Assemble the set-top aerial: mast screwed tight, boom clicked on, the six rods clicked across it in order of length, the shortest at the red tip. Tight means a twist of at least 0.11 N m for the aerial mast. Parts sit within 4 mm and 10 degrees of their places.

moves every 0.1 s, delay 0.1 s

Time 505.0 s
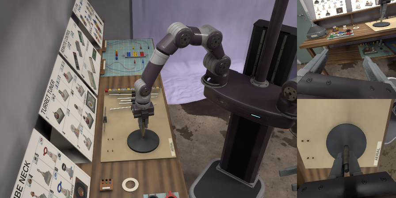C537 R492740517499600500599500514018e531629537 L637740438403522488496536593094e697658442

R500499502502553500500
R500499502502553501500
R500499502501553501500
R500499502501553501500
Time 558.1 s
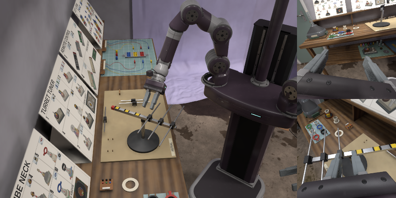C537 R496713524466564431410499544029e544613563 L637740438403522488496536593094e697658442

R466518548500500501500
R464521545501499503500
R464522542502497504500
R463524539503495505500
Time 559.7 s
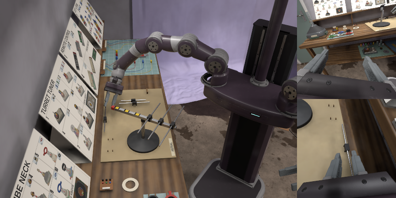C537 R444748566474571435407463495029e509662588 L637740439403522488496536593094e697658442

hold
hold
R498498501
R499497501500500501500
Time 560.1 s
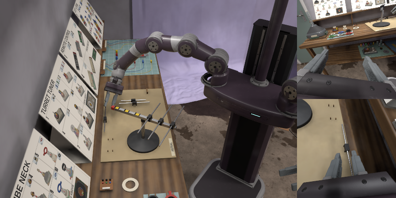C537 R444748566474571435407463496029e508662588 L637740439403522488496536593094e697658442

R501498500501499501500
R501499500501499501500
R499501500501499501500
R498504499501498501500
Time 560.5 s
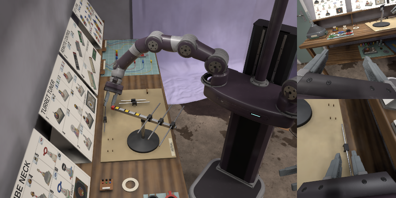C537 R443748566474572436408461494029e508661588 L637740439403522488496536593094e697658442

R499504499
R500503499
hold
R500500500
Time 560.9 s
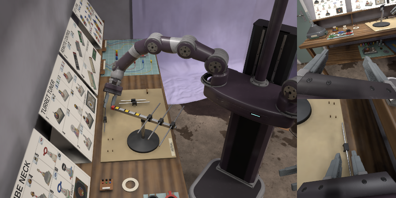C537 R443750565475572436408461493029e507663587 L637740439403522488496536593094e697658442

hold
hold
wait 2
R500501495
R500503488
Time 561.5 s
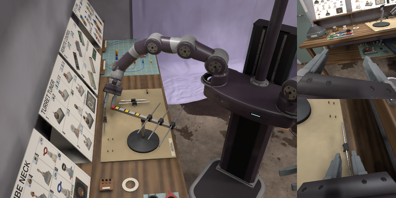C537 R442750565474572436408461493029e507664587 L637740439403522488496536593094e697658442

R500506482501500500500
R499508479502500500500
R498510481
R497511485
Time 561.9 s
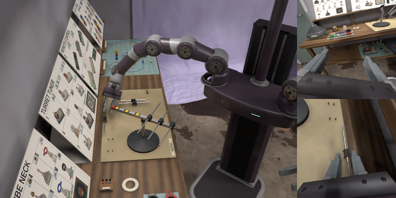C537 R442753558475573437408461492029e506664583 L637740439403522488496536593094e697658442

R497509490
R498506494
R500503497
hold
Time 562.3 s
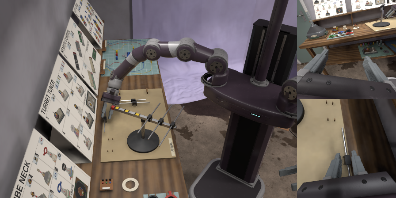C537 R441757553475573437408461492029e505668580 L637740439403522488496536593094e697658442

hold
hold
R500499501500500500471
hold
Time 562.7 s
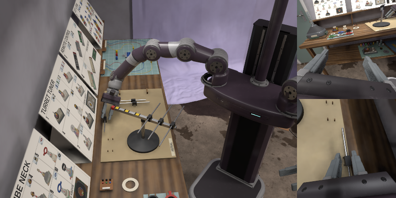C537 R440758553475573437408461492028e505668580 L637740439403522488496536593094e697658442

hold
R501500500
hold
hold
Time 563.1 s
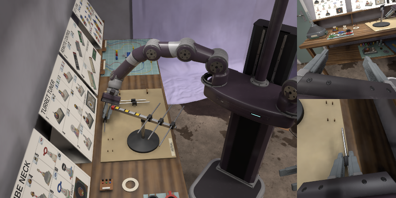C537 R441757553475573437408461492016e505668580 L637740439403522488496536593094e697658442

R503495501
R505487503500501500500
R508473506500503499500
R510459509499506498500
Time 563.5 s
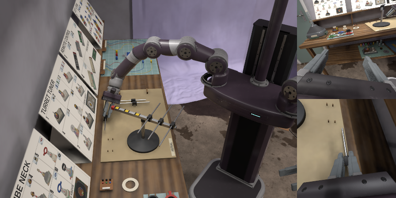C537 R442753554474573437408461493015e506665580 L637740439403522488496536593094e697658442

R511451509499509497500
R512448506499511496500
R515446499498512496500
R520446492497513495500
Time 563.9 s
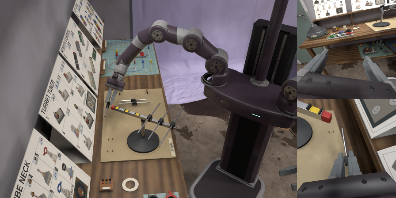C537 R446732557467574441407465508015e512644580 L637740439403522488496536593094e697658442

R526450482497512494500
R531457472497511493500
R534467464497509492500
R536477458497508491500
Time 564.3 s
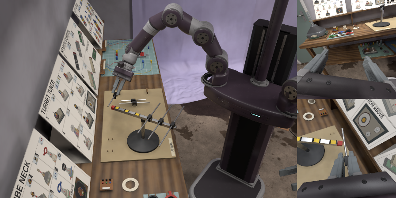C537 R458712547462574445408473527015e526622574 L637740439403522488496536593094e697658442

R536489457497506491500
R536498458497505490500
R535506461497505489500
R533511464498505488500
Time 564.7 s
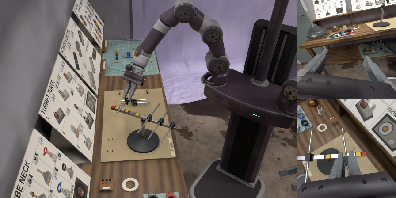C537 R474708529467577445408487537015e537612563 L637740438403522488496536593094e697658442

R526512473499504490500
R518510483499503493500
R509505492
hold
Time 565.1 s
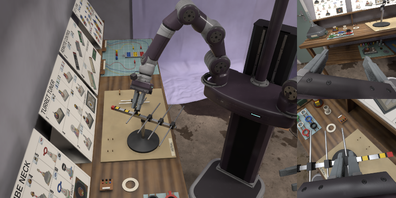C537 R484713518474580446410500543015e539611557 L637740438403522488496536593094e697658442

hold
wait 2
R500500501
R500502501501500500500
R500504501501500499500
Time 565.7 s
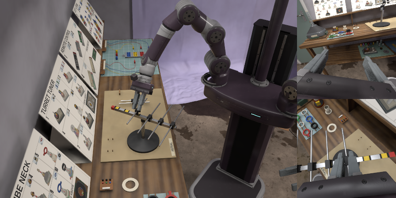C537 R484714518474580446410500543015e539611556 L637740438403522488496536593094e697658442

R501505501501500499500
R501506501
R500506501
R500505501
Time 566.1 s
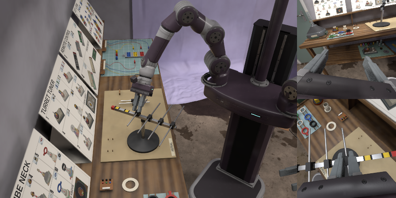C537 R484716518475581447410500543015e537612556 L637740438403522488496536593094e697658442

R500504501e494501499 Le500500501
R500504501
R501506501
R501507501
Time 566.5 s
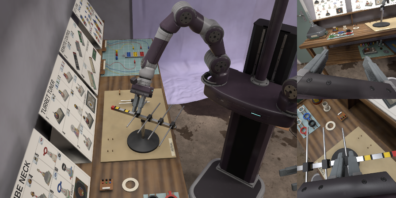C537 R484718518474581447410500543015e535613556 L637740439403522488496536593094e696658442

R501509500
R501511500
R500500500500500500500
R500498500501500499500
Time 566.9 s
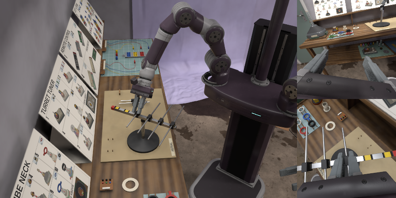C537 R484719518474580446410499543016e535614556 L637740439403522488496536593094e696658442

hold
hold
hold
hold
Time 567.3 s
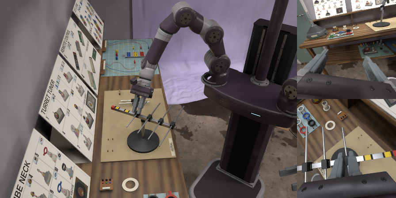C537 R484719518474581447410500543015e535614555 L637740439403522488496536593094e696658442

R501497500
R501496500
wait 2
R501499501500500500500
hold
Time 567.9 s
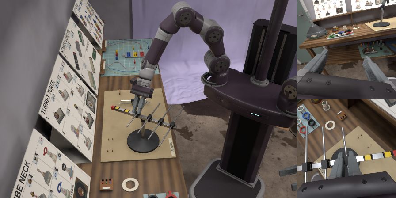C537 R484719518475581447410500543015e535613555 L637740439403522488496536593094e696658442

hold
hold
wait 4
R500499501500500500514
hold
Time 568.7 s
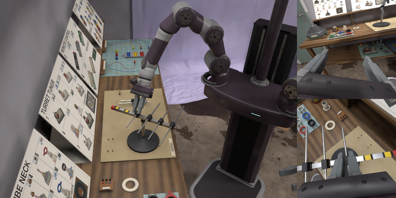C537 R484719518474581447410499543015e535613555 L637740439403522488496536593094e696658442

hold
R501500501
hold
R501495503
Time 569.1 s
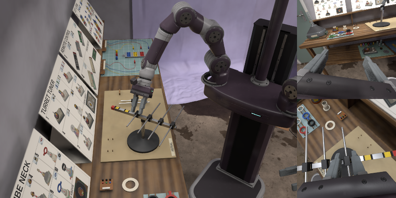C537 R484719518474581447410499543029e535613555 L637740438403522488496536593094e696658442

R503489506499501500500
R504485515496505500500
R505485527494510501492
R507491540492516502500
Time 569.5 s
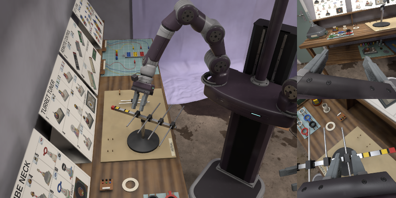C537 R485715521472580446411500546029e538611558 L637740438403522488496536593094e696658442

R508498552490522504500
R507504555490525505500
R507508553493525504500
R507512552496525504500
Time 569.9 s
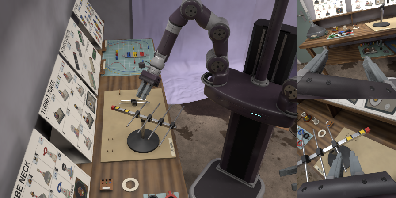C537 R488713542452569447429505570021e545611569 L637740439403522488496536593094e696658442

R507515554498526505500
R507519555501526506500
R506523554503524506500
R504529553504522504500
